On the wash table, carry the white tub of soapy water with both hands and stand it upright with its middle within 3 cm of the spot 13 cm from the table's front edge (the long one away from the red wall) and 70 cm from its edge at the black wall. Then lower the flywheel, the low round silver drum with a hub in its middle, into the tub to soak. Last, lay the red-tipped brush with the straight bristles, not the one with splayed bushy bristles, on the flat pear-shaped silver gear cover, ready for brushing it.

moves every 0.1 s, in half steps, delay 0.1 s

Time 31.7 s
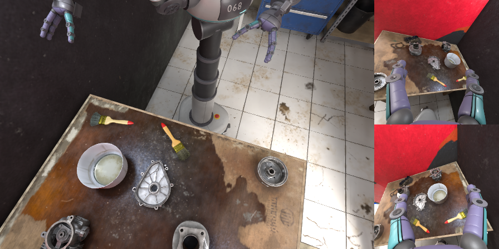C565 R415581351475549416410520539083t500450596i508549597m492549597e466534358 L537585345444540427417475550083t500550596i508451597m492451597e606551404

hold
R500502500
R499510496502500499500
R499522490508498497500e496502499
R499538485512496498500e492500503
R501552478516494497500e490504501
R506566473520492496500e487506498
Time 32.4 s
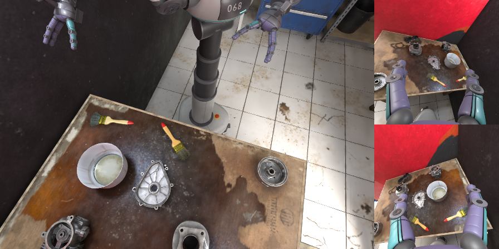C565 R415586349476553419410519539083t500450596i508549597m492549597e465534358 L537585345444540427417475550083t500550596i508451597m492451597e606551404

R512578466521488495500e483506499
R523584461526486496500e483508499
R535588454528482497500e485508499
R549588452529476499500e485510499
R563584449529472499500e483510499
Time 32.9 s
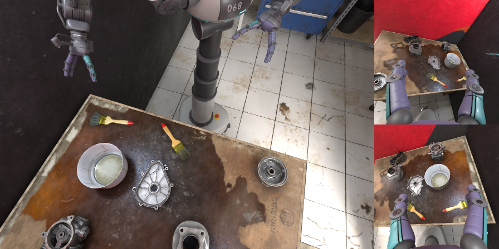C565 R420608339488571430406515531083t500450596i508549597m492549597e461536358 L537585345444540427417475550083t500550596i508451597m492451597e606551404

R578576449527468499500e483510499
R588564449526464502500e485510499
R597550450524460502500e487508498
R605534454520458504500e487508500
R607516460516458505500e488506502
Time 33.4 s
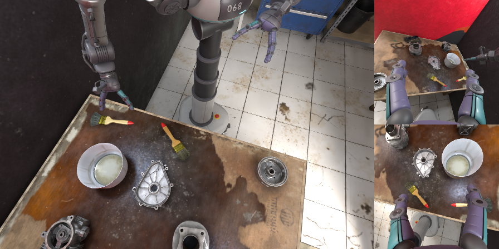C565 R443628325507586450400509503083t500450596i508549597m492549597e456539357 L537585345444540427417475550083t500550596i508451597m492451597e606551404

R602500466515458506500e488504502
R598488471511460507500e488504502
R590480478507462508500e491504503
R580472486504464507500e491504503
R566468490504470507500e491502503
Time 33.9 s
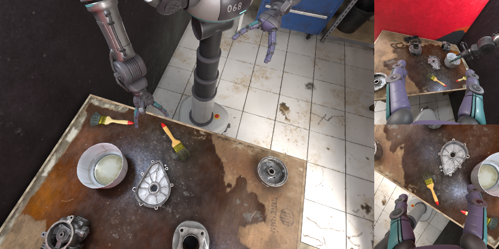C565 R471628316517592466406505465083t500450596i508549597m492549597e454540358 L537585345444540427417474550083t500550596i508451597m492451597e606551404

R555468494502474506500e493502504
R543470496499478504500e495502504
R529476499501484504500e494500502
R517484501501490502500e496500501
R509494501e498500501
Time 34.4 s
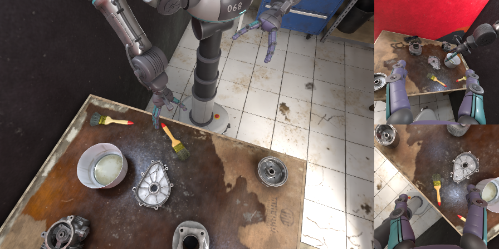C565 R484620315519594472417500445083t500450596i508549597m492549597e452540359 L537585345444540427417475550083t500550596i508451597m492451597e606551404

R503498501e500502500
hold
hold
R500500500
R500502500
R500508500e500508500 L500508500e500508500
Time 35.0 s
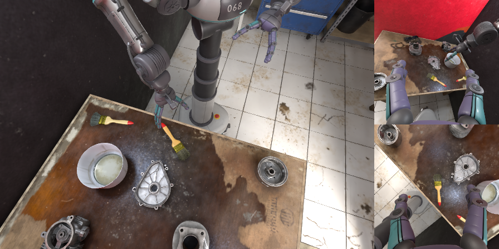C565 R486619315520594472418500443083t500450596i508549597m492549597e452540359 L537585345444540427417475550083t500550596i508451597m492451597e606551404

R500518500e498520501 L500518500e500518500
R500526500e498528501 L501526502e501526502
R500534500e500534500 L501534502e500534500
R501542502e504538499 L500542500e501542497
R501548502e507540496 L498548501e503550495
